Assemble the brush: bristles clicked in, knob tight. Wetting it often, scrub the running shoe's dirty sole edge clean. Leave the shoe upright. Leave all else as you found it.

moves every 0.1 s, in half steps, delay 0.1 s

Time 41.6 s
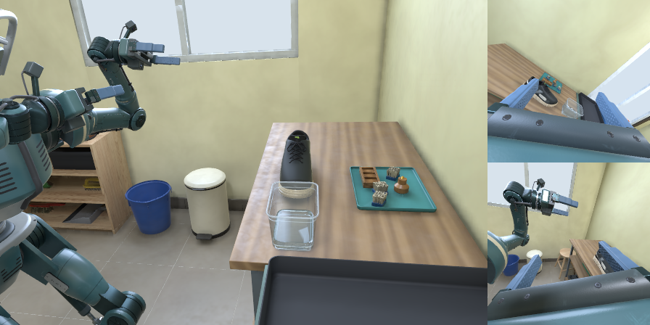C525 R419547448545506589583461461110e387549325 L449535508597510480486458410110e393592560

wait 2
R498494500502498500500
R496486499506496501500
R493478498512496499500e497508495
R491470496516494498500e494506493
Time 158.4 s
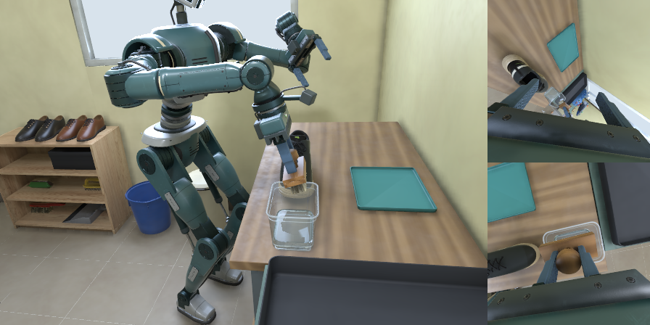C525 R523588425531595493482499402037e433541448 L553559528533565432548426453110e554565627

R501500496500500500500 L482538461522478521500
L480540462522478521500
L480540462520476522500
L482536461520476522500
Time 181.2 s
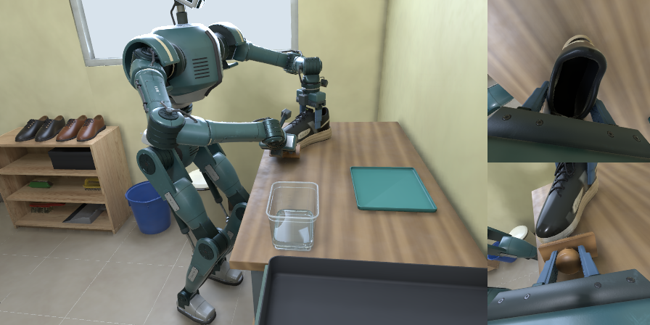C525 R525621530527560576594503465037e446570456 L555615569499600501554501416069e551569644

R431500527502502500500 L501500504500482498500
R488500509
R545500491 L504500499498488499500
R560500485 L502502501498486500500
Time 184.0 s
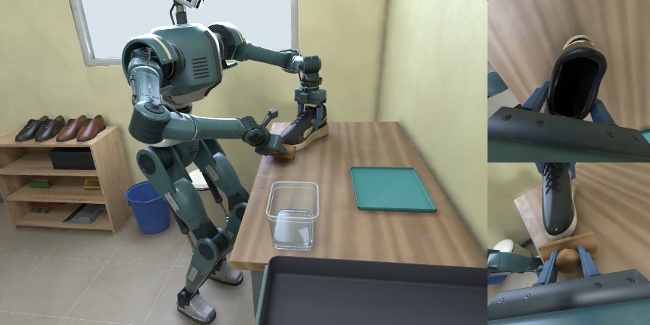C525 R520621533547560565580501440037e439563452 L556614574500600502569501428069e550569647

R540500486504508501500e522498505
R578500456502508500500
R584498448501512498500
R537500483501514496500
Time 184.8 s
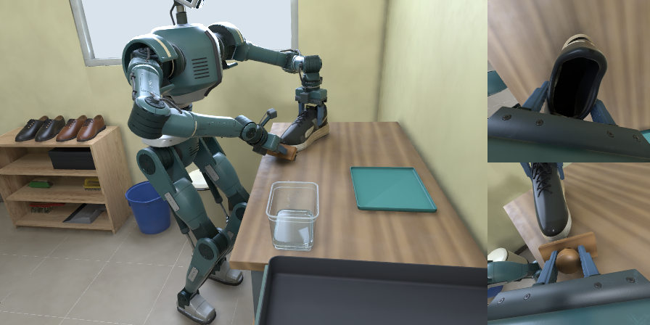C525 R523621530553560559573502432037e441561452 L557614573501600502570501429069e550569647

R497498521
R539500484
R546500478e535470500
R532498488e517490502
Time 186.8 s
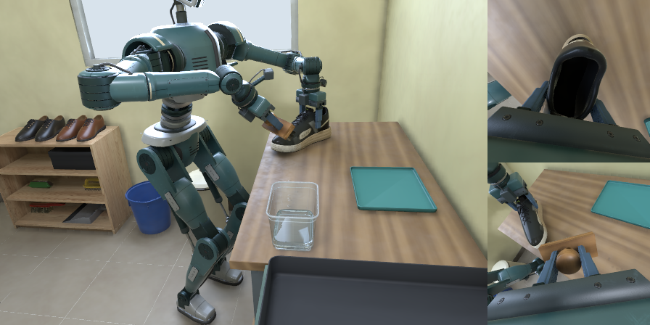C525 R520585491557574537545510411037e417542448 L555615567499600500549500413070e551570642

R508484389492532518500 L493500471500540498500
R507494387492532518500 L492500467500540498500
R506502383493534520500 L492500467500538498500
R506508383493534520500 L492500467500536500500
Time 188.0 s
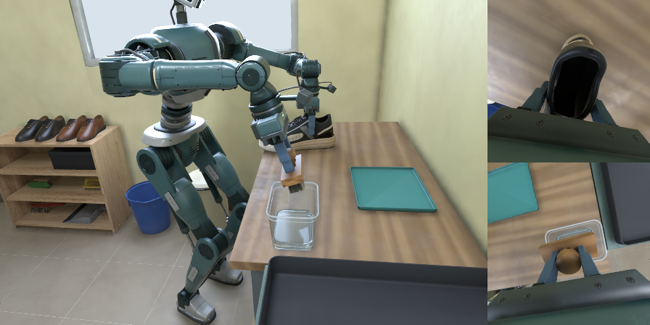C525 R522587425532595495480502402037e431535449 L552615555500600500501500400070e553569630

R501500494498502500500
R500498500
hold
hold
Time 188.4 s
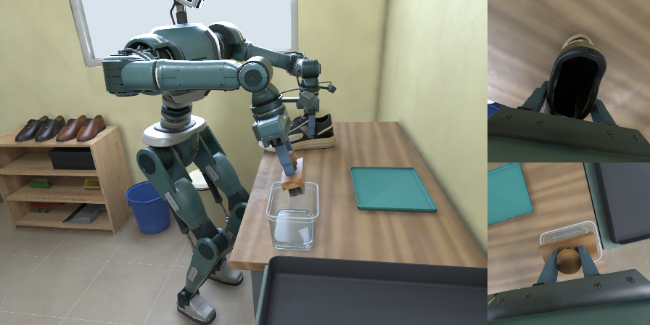C525 R522588423531595494478501402037e433535449 L552615555500600500501500400070e553569630

R500516500
R500534500
R500564500 L500500500500500500500
R500584500500500502500
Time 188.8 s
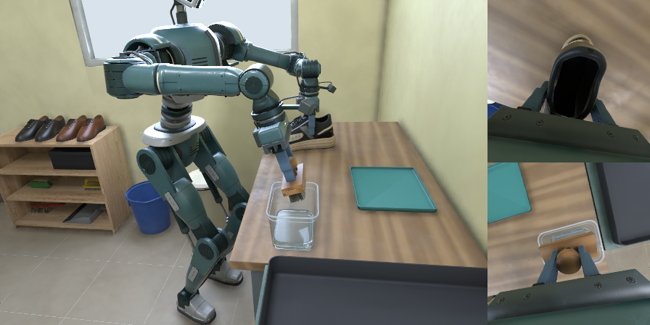C525 R522595423531595494478501402037e433538449 L552615555499600500501500400070e553569630

R500596500 L500500500
R500592500
R500576502
R500556500
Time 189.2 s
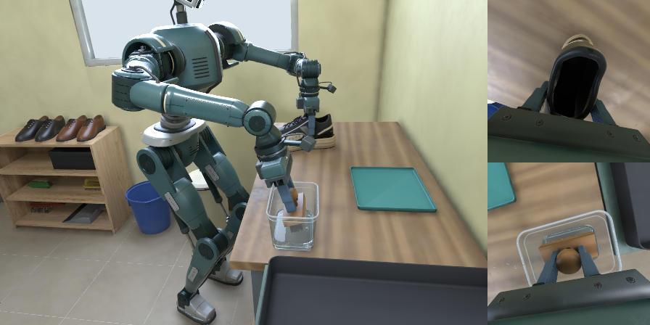C525 R522614423530595494478501402037e436545449 L552615555500600501501501400070e553569630

R500530500
hold
R500490500
R500474500
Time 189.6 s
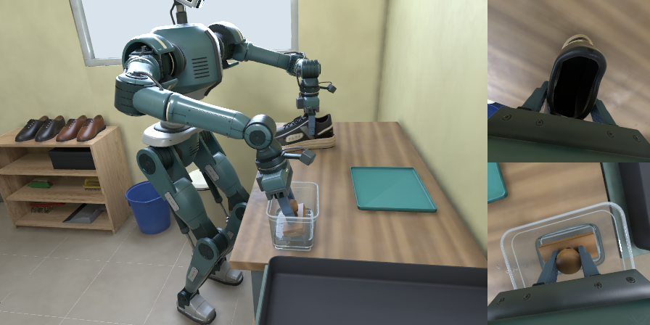C525 R522618423530595494478501402037e436546449 L552615555500600500501500400070e553569630

R500462500
R500460500
R500462500e496480499 Le500500502
R500464500
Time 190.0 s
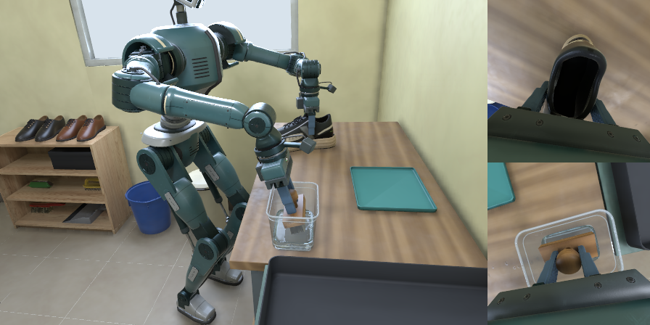C525 R522610423531595494478501402037e435543449 L552615555500600501501501400070e553569630

R500466500
R500466500
R500464500
R500460500
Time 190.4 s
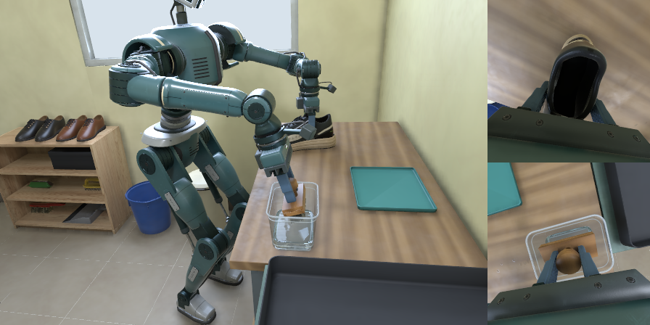C525 R522602423530595494478501402037e434540449 L552615555500600500501501400070e553569630

R500454502500500498500
R500452502
R499452506500498498500
R499456515501494498500
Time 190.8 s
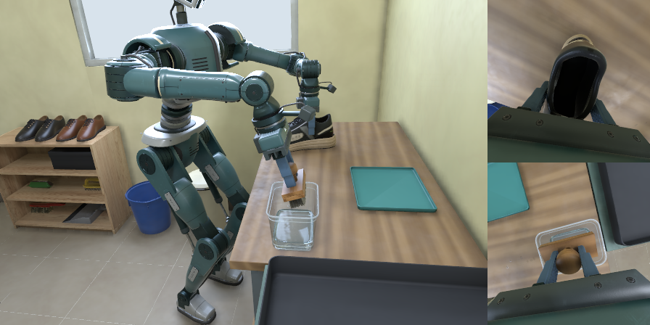C525 R522592424532595494479501402037e433537449 L552615555500600500502500400070e553569630

R500464533504486493500
R500474551508478490500
R500482568509470487500
R498486577509466485500
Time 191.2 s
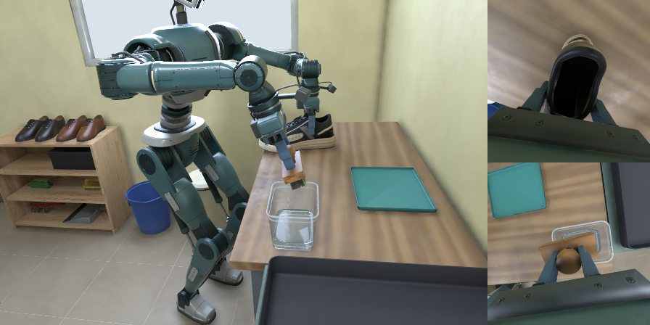C525 R522586434538592503494506400037e428537448 L552615555500600501501501400070e553569630

R497488581509466485500
R497488581511466485500e477502499
R497490581511464485500
R497490581511464485500
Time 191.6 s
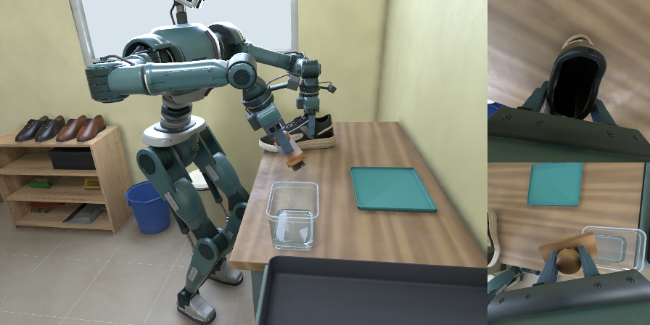C525 R522584449545588518518511402037e423538448 L552615555500600500501500400070e553569630

R497492581511466485500
R497492581511466485500
R495496580511464485500
R495500580511464485500
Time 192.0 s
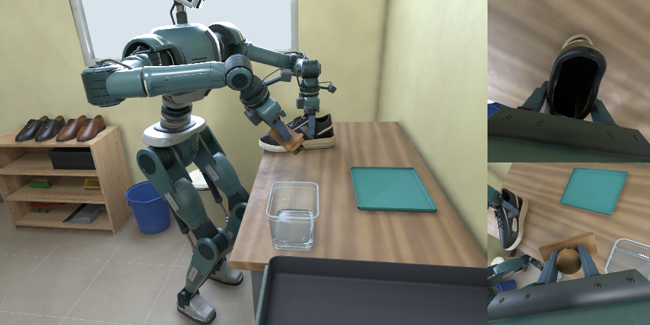C525 R521582469547579538547514413037e420541448 L552615555500600500501500400070e553569630

R495506580511466485500
R495510581511466485500
R495516580511466485500
R492524578509466485500e518512500
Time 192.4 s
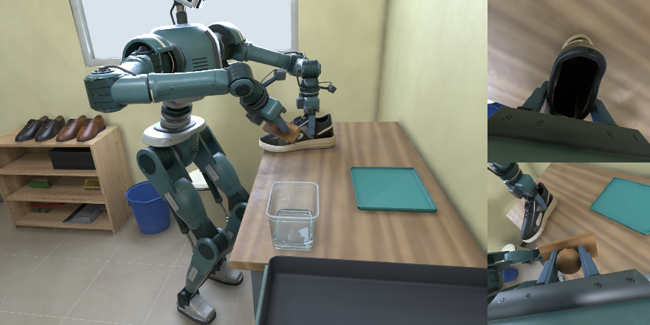C525 R521584484544572554567513427037e421543448 L552615555500600501501501400070e553569630

R493544574509468485500
R492562570509470485500
R492578568509470487500
R493582565509470487500
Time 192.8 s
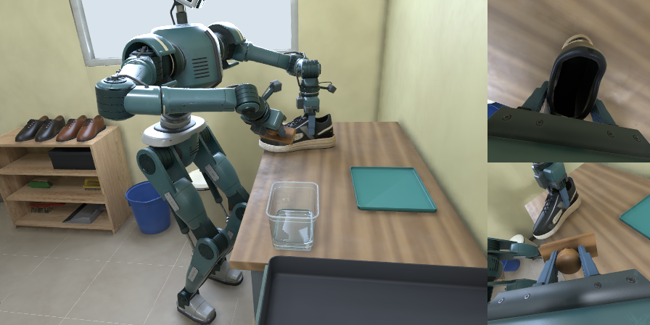C525 R519597502536563569585509448037e427551448 L552615555500600501501501400070e553569630

R493584562507472488500
R493578557507476488500
R495558545504482491500
R497538528503488495500
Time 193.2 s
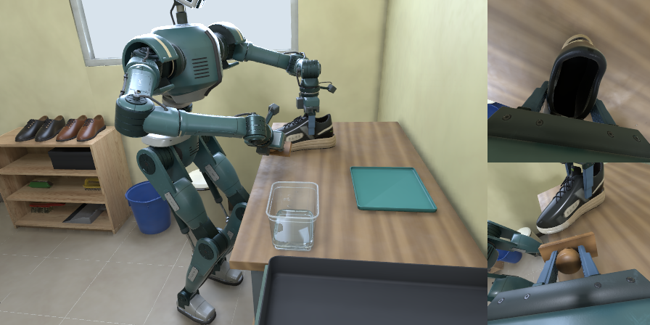C525 R518612513528557577593504463037e433559450 L552615555500600501501501400070e553569630

R497518513501492498500
hold
hold
hold
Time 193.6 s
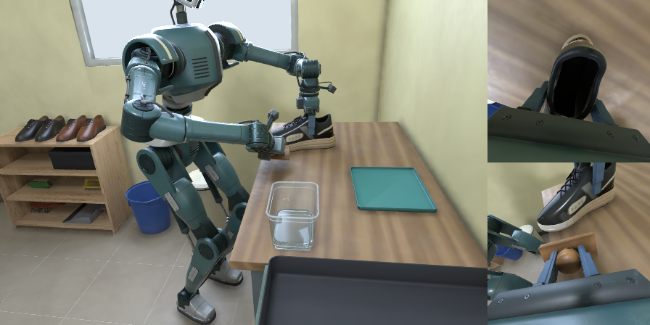C525 R518616516525556579595503468037e436563451 L552615555500600501501501400070e553569630

Re496508501
Re493524506
R500500500e487530507
Re490532509
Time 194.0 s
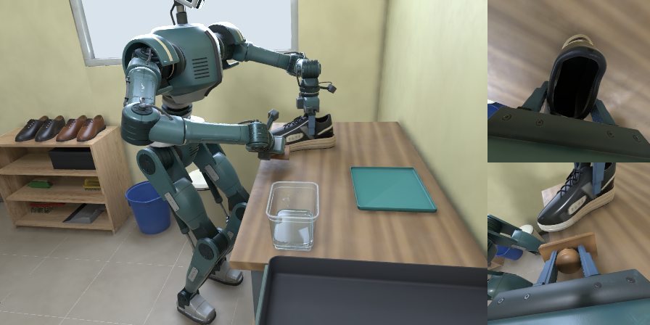C525 R518616516525556579595503468037e434567452 L552615555500600501501501400070e553569630

Re490534511
Re488534511
hold
hold
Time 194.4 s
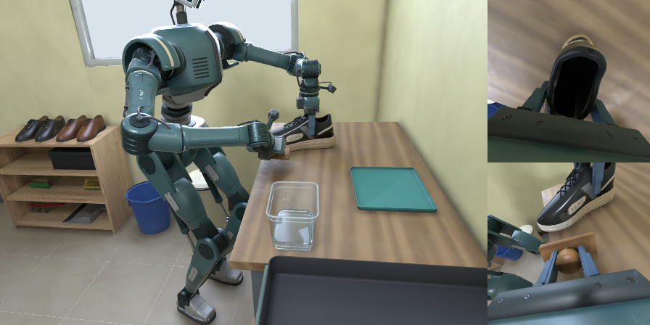C525 R518616516525556579595503468037e433572454 L552615555500600501501501400070e553569630

hold
hold
R469500534496504501500 L497500486498514500500
R442502566493508504500 L493500473498530500500
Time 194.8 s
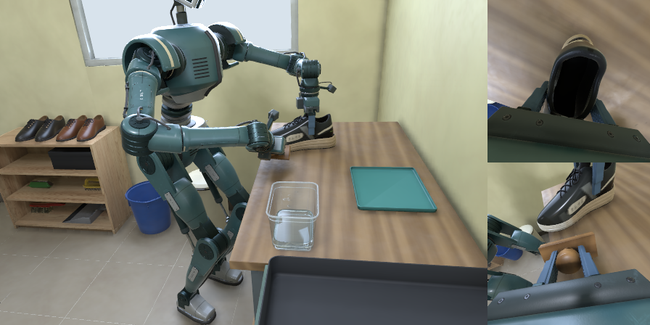C525 R516616518526557578594503467037e431572454 L552615554500600501498501400070e553569629

R454502565491506504500 L490500467498536500500
R488502544491502504500 L491500471498536500500
R511504536489500505500 L494500475498536500500
R513504538489500505500 L491500482498538500500
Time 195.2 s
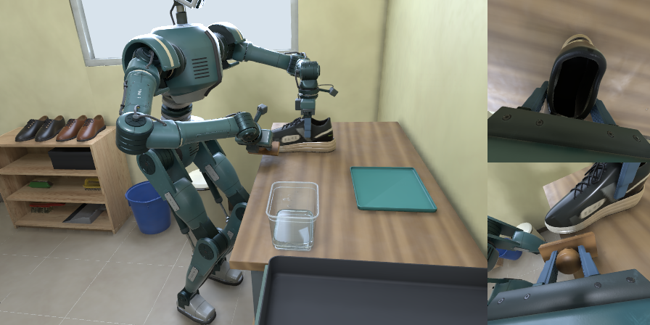C525 R511617530526564573593504464037e432571454 L550615548500600501471500404070e553568623

R501502545488500503500 L487500491498538500500
R489502554490500502500 L484500500500536500500
R481502564490500502500 L481500507500536500500
R476504570491500504500 L480500509500534500500
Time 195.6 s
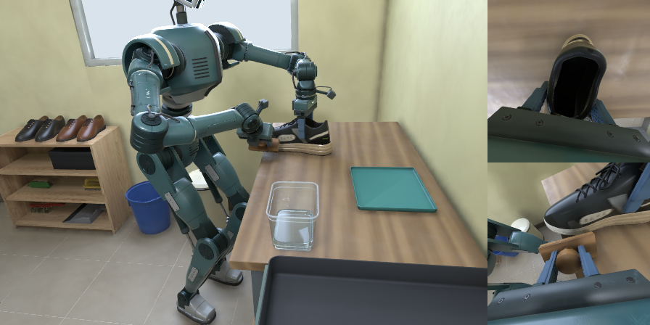C525 R510618541524570567593503463037e440572455 L546615547500600500445500416070e553567622

R475512566 L487500507498522500500
R481516556498500500500
R492512541
R502506524
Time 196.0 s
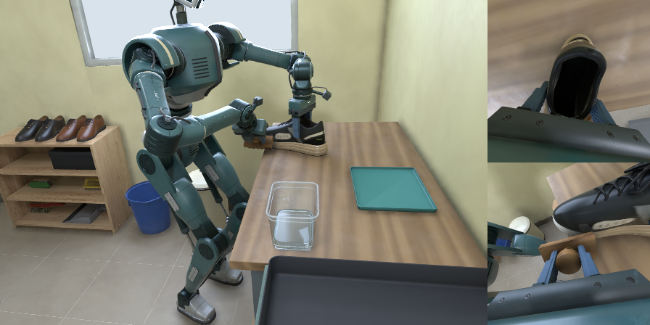C525 R507620553525572565592502462037e446576459 L544615549500600501436501423070e554567623

R523506503506496501500
R547506480512496499500
R574508459517498496500
R586510454521502493500
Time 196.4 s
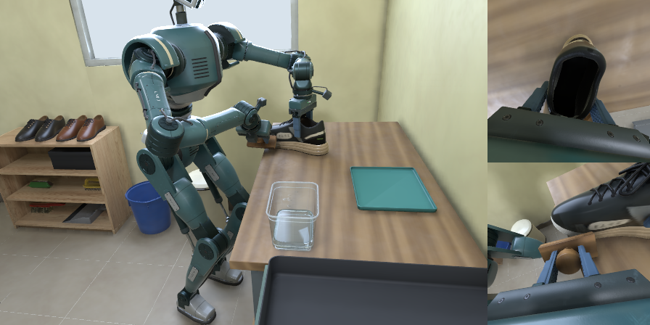C525 R511620550523568569593504465037e446577459 L546615549501600502435502424069e554567624

R561510471515504494500
hold
R515508502
R513508503498502500500
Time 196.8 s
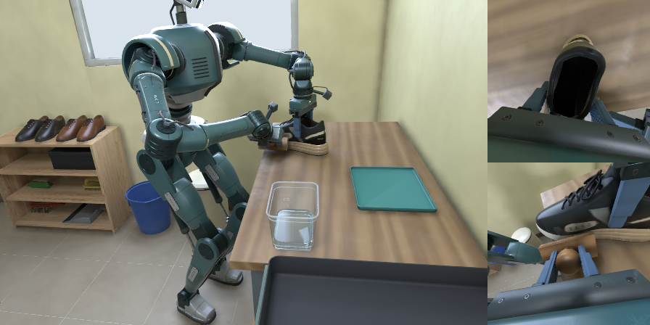C525 R520620545526561575593504464037e445578459 L546615550502600502436503423069e554567623

R518508500
R549510480
R579510460
R561508471500502500500
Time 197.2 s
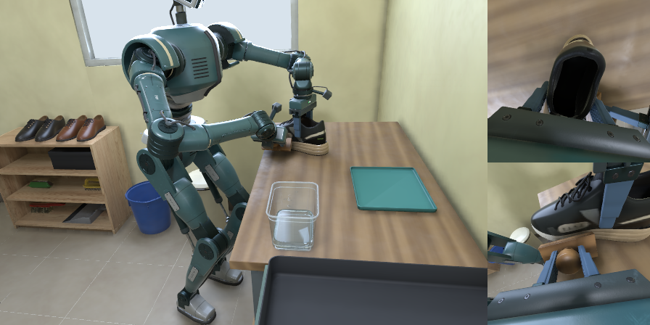C525 R527620540526560575594504465037e448579461 L546615550502600502436503423069e554567623

R531508490
hold
L489502490
R516508498
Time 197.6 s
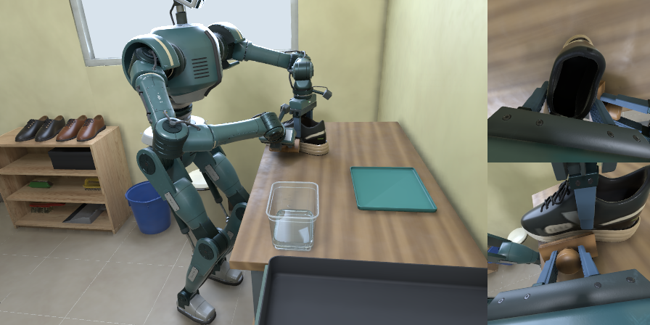C525 R529620538526560575594503465037e449579461 L546615550502600502437503422069e554567624

R543506475
R572504451500502500500
R586502448
R577504462500504500500 L489502490495502505500
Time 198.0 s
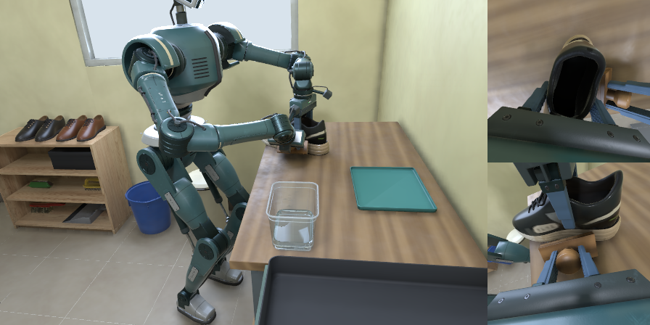C525 R537620531525560576594504466037e453579463 L546615550502600502438503421069e554567624

R528506495 L487502489
R466508529
R427512555499500502500
R414512569
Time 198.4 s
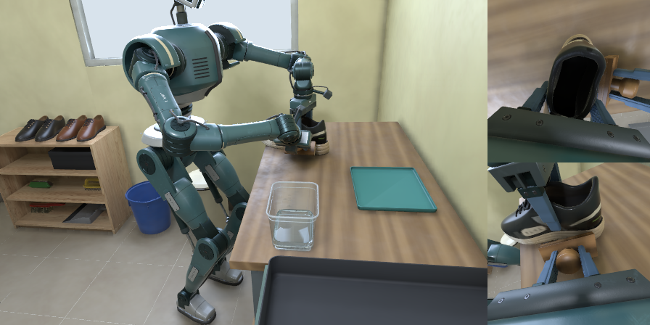C525 R537620532530560574592501461037e452579462 L546615550501600502439503421069e554567623

R412510571499494506500e474496488
R411506565497494505500
R412498563491494504500
R412496563483494508500
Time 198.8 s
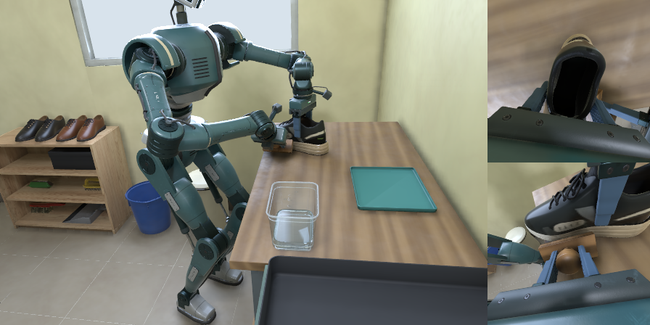C525 R519621545528565571592502461037e446577459 L545615550501600502437502423069e554567623

R418496559484494510500
R432498552491494506500
R484500518502494501500
R540504478510496500500
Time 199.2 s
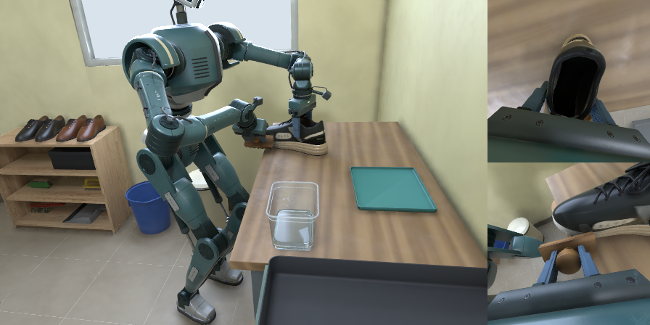C525 R507620553524571566593503463037e446576459 L545615549501600502435502424069e554567623

R577508454517498496500
R592510448521502493500
R594510448515502494500
R598510447
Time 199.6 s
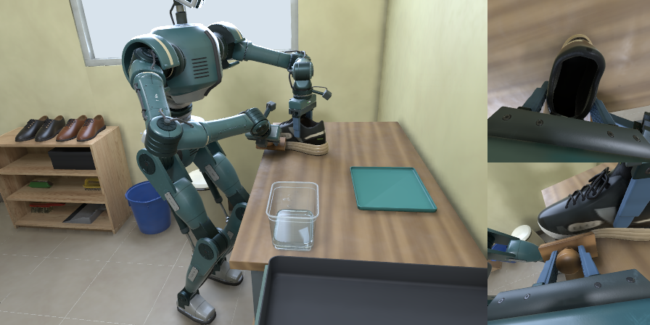C525 R522620542526561575594504465037e447577459 L545615549501600502436502423069e554567624

R596506446502502500500
R593504442
R590502447500504500500
R579502460
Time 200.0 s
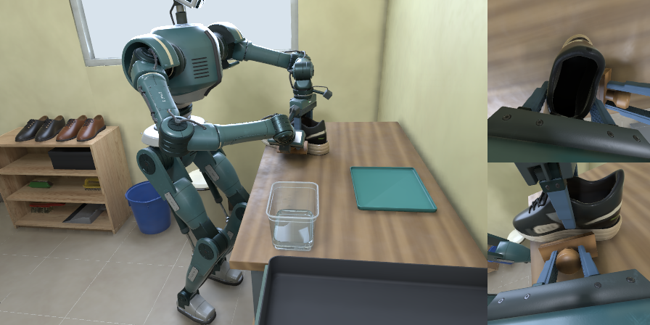C525 R537620531525559576594504466037e453578462 L546615550502600502439503421069e554567624

R528506495
R466508529
R427512555
R414512569499494504500e469498485
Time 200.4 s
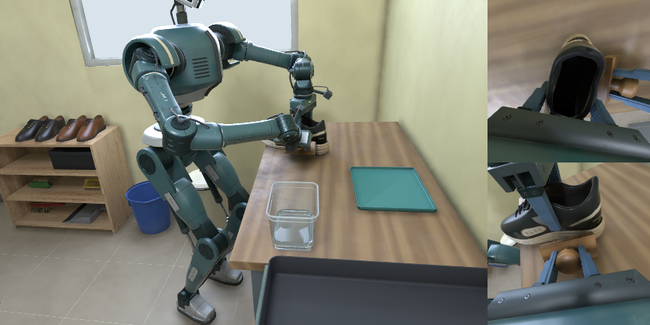C525 R537620532530560574592502461037e452578462 L546615550501600502439502421069e554567623

R412512571e474494486
R415502564499496502500
R409498564491494506500
R412496563483494508500
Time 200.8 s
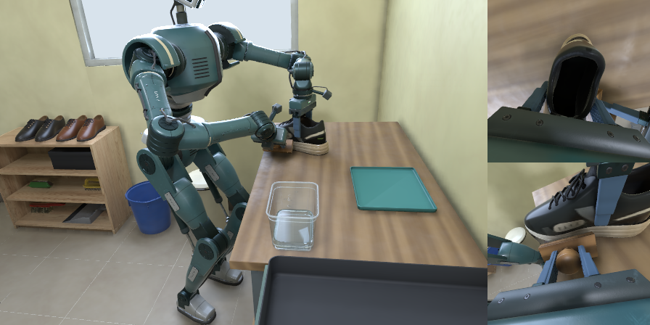C525 R519621544528565571592502461037e446575458 L545615550501600502437502423069e554567623

R418496561483494508500
R432498552491494506500 L496502491
R484500518503494503500
R540506478508496500500
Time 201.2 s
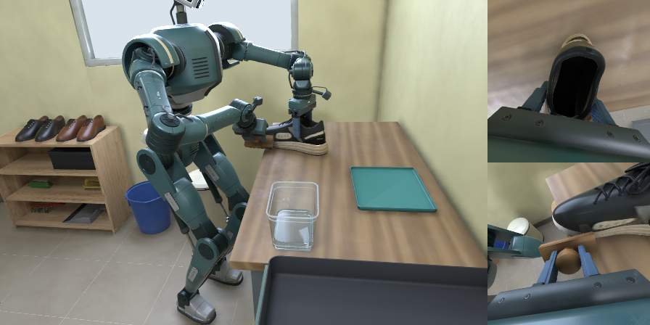C525 R507620553525571565593502462037e447574458 L545615550501600502435502424069e554567623

R577508454516498496500
R590510449521502493500
R596510447515502494500
R598510447507502496500
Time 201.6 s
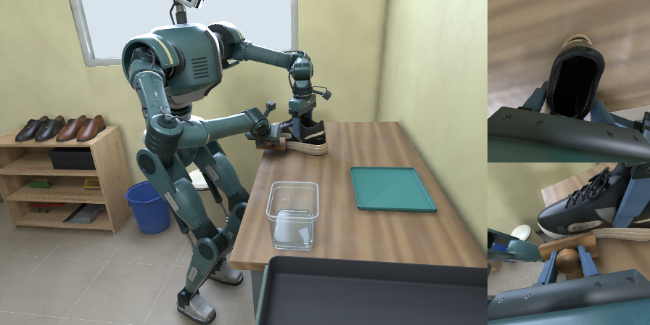C525 R522620542526561575594503465037e447576459 L545615549501600501435502424069e554567624

R596506446
R591504443
R584502448500504500500
R577504460 L491502490497498505500
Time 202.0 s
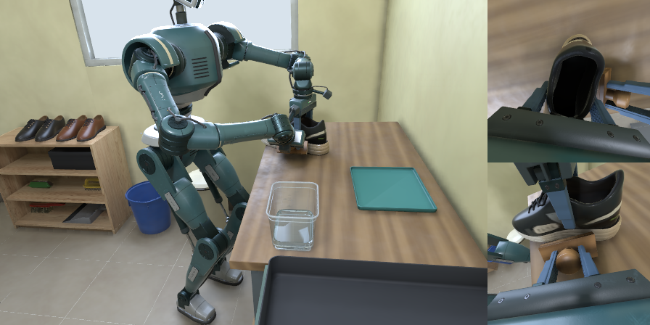C525 R539619530525559576594504466037e455577463 L546615550502600502439502421069e554567624

R583506476500504500500 L497502486495488505500
R587504487 L506502482495478503500
R589504494 L514502482497472503500
R586504499 L515502486497470503500
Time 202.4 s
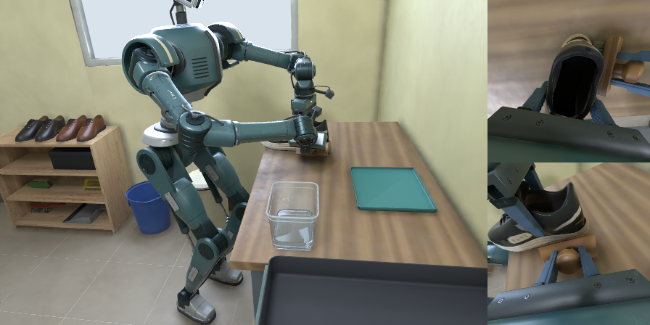C525 R556619525526559576593504465037e468577471 L548615548500600502453502412069e553567622

R580506507 L511502495496470501500
R578504514 L507502504496468501500
R578504524 L505502511496466501500
R570504532 L503502514496470501500
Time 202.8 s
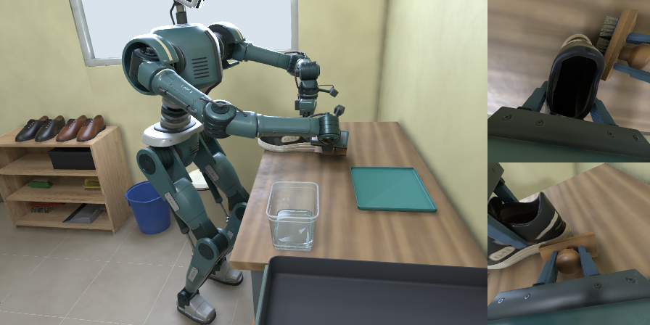C525 R569619526524559577594506466037e480575481 L550615549500600501473501404069e553568623

R521506528497506497500 L502500510498482500500
R469508518 L500500500498494500500
R425512514498502499500 L499500494
R407514523
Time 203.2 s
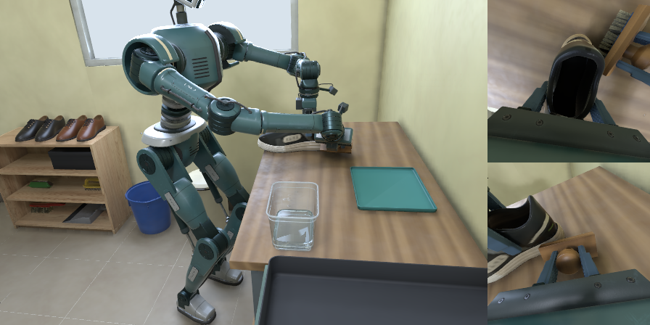C525 R567620529528560575593503463036e479575480 L550615552499600501485501401069e553568626

R433512521
R470510513
hold
hold
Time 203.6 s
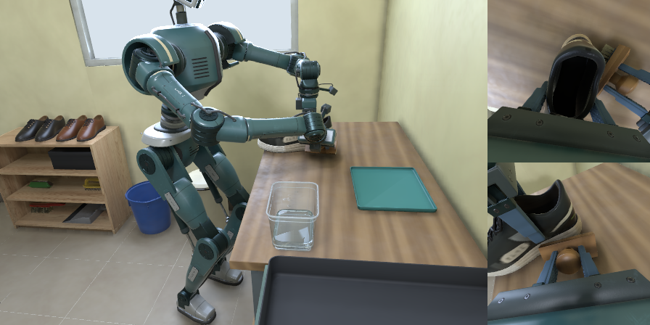C525 R559620531527561575593504463037e472577474 L550615552499600501485501401069e553568626

R453508510e468498471
R418506508498498500500
R432508507
R473506507
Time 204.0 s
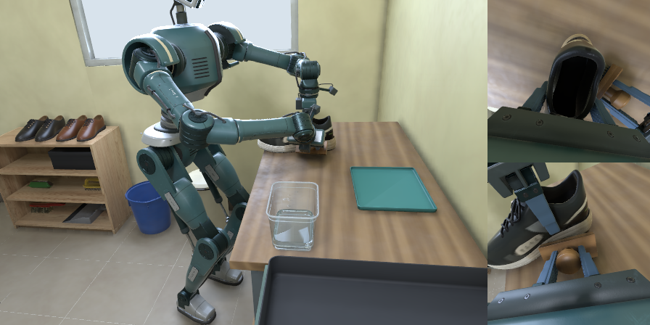C525 R549620531528561574593503463037e463576467 L550615552499600501485501401069e553568626

hold
hold
R459504508487498505500
R420502509476498510500
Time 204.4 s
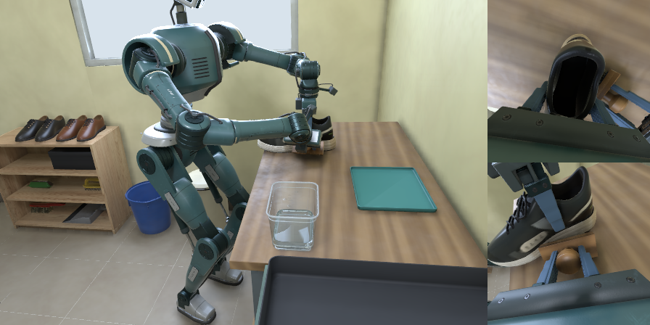C525 R548620531527562574593503463037e463576467 L550615552499600501484501401069e553568626

R404502513480498509500
R419504516491498504500
R480506509
R541506500506498501500
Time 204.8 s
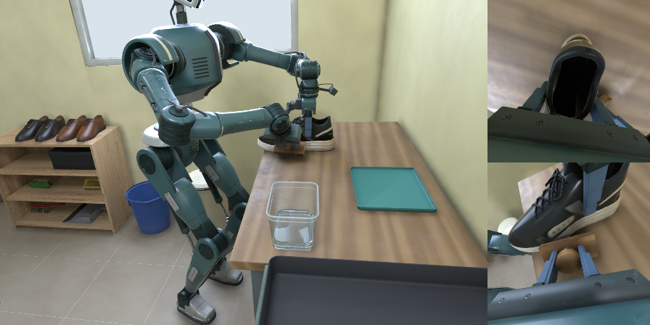C525 R532620533524572566593503464037e455570460 L550615551500600501483501402069e553568626

R586508497517500496500
R597508499524502490500
R599508500517504492500
R605504499507504494500
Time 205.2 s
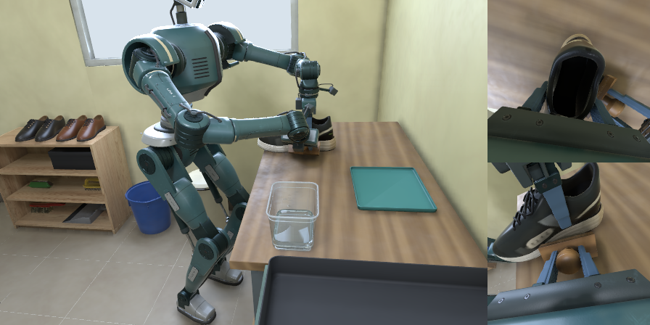C525 R551621531524562575594505466037e466576469 L550615552500600501483501401069e553568626

R606500496
R605498493501504496500
R587494493
R571494495
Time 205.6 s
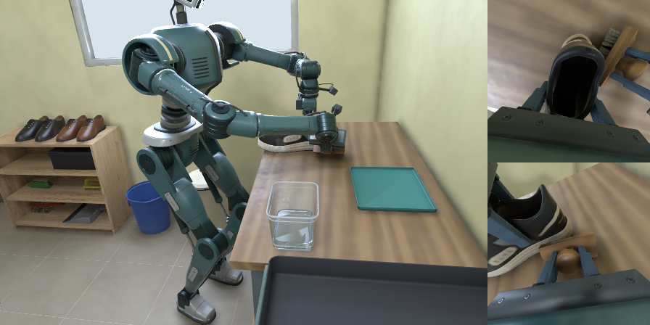C525 R570621529524561575594505466037e483574485 L551615552500600502486502401070e553568626

R561496495
R523498501
R479498505
R450500508
